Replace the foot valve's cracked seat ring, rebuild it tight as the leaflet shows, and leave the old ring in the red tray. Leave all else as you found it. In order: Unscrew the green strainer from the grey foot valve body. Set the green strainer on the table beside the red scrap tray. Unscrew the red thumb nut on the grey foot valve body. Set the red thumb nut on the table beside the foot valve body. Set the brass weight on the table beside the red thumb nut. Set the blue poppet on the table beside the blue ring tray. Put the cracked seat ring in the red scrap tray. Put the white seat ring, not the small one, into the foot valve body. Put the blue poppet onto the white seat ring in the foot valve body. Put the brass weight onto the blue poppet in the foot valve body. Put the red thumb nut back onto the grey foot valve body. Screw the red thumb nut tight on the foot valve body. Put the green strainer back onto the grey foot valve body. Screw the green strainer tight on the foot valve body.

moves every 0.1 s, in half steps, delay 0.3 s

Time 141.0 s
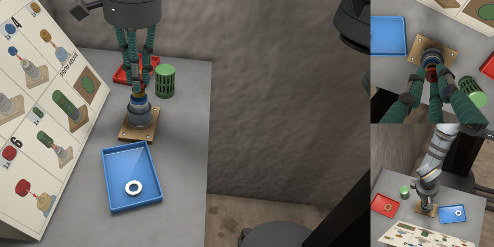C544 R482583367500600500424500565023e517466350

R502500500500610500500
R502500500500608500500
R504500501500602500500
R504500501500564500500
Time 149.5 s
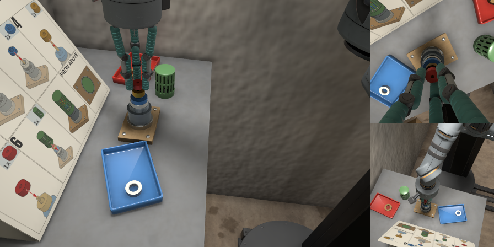C544 R482584367500600500505500600023e517467348

R504500501500504500500
hold
hold
R504500501500498500510
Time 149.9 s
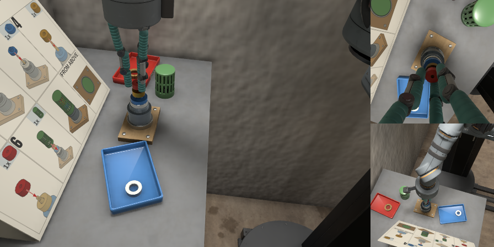C544 R482584367500600500543500590023e517467347

hold
hold
hold
R498500500500492500500
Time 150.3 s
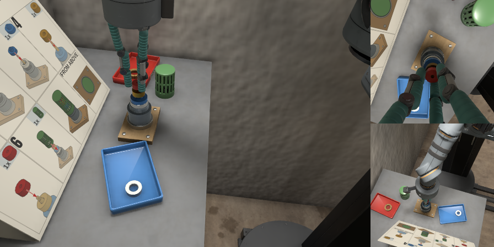C544 R482584367500600500543500590026e517467347

R499500498500454500500
R500500500500414500500
R500500500500394500500
R498500500500392500500
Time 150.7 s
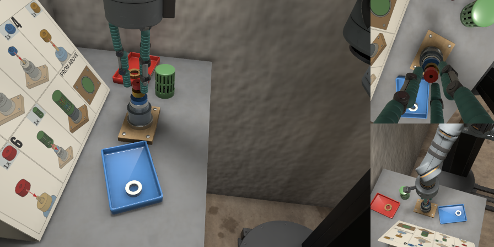C544 R482584367500600500537500593033e517467348

R498500500500392500500
R500500500500390500500
R500500500500388500500
R500500500500390500500
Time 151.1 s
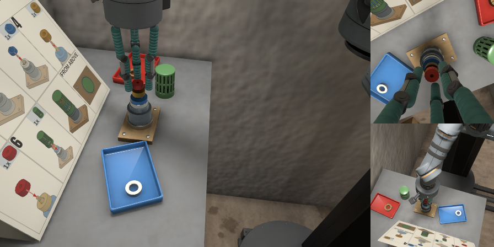C544 R482584367500600500461500592033e517466349

R500500500500392500500
R500500500500392500500
R500500500498390500500
R500500500498390500500
